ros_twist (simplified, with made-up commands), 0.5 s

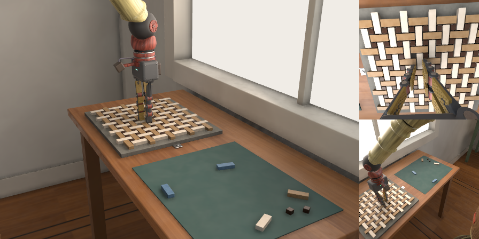R 729 81 39, 0 -1 -100, 33 94 -1, 17. Camera -22 -734 469, 69 62 -38, 67 -74 0

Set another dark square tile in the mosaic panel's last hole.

twist: {linear: {x: -0.006, y: -0.024, z: 0.036}, angular: {x: 0.01, y: 0.00, z: 0.01}}
gripper: {position: 0.021}
